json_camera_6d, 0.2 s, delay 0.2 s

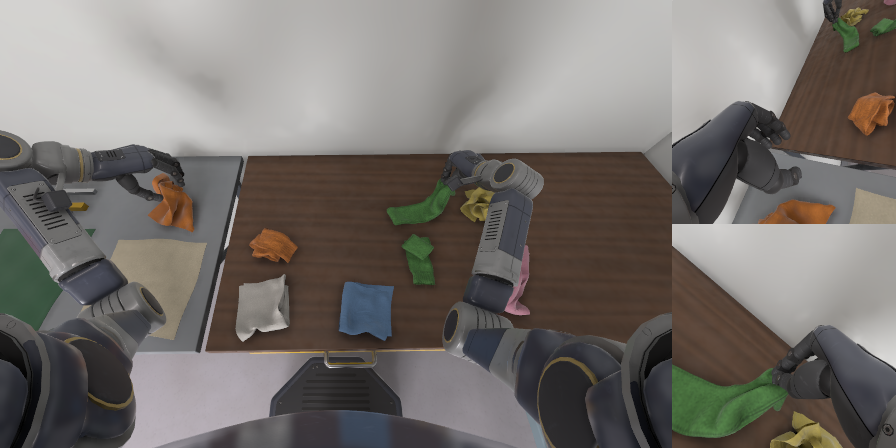R 308 -123 762, -4 31 95, -15 -94 30, 0, tips 17 44 124, 22 51 126, 8 52 126, -13 47 121, -28 49 109. L -371 -79 606, 19 39 90, -75 65 -12, 40, tips 15 -19 125, 21 -74 126, 4 -75 125, -12 -75 122, -28 -77 109. Base. Head 0 57. Camera 1471, 0 -54 -84
{"right": {"position": [0.308, -0.123, 0.762], "rotation": [-0.987, 0.133, -0.089, -0.154, -0.940, 0.304], "gripper": 0.000, "thumb": [0.017, 0.044, 0.124], "index": [0.022, 0.051, 0.126], "middle": [0.008, 0.052, 0.126], "ring": [-0.013, 0.047, 0.121], "little": [-0.028, 0.049, 0.109]}, "left": {"position": [-0.371, -0.079, 0.606], "rotation": [0.628, 0.654, -0.422, -0.754, 0.646, -0.121], "gripper": 0.040, "thumb": [0.015, -0.019, 0.125], "index": [0.021, -0.074, 0.126], "middle": [0.004, -0.075, 0.125], "ring": [-0.012, -0.075, 0.122], "little": [-0.028, -0.077, 0.109]}, "base": [0.000, 0.000, 0.000], "head": [-0.001, 1.001]}

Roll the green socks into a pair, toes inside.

{"right": {"position": [0.307, -0.124, 0.766], "rotation": [-0.990, 0.117, -0.082, -0.138, -0.936, 0.323], "gripper": 0.000, "thumb": [0.020, 0.082, 0.101], "index": [0.018, 0.027, 0.114], "middle": [0.005, 0.039, 0.119], "ring": [-0.013, 0.047, 0.121], "little": [-0.027, 0.050, 0.109]}, "left": {"position": [-0.371, -0.079, 0.606], "rotation": [0.628, 0.654, -0.422, -0.754, 0.646, -0.121], "gripper": 0.039, "thumb": [0.015, -0.019, 0.125], "index": [0.021, -0.074, 0.126], "middle": [0.004, -0.075, 0.125], "ring": [-0.012, -0.076, 0.122], "little": [-0.028, -0.078, 0.109]}, "base": [0.000, 0.000, 0.000], "head": [-0.001, 1.001]}
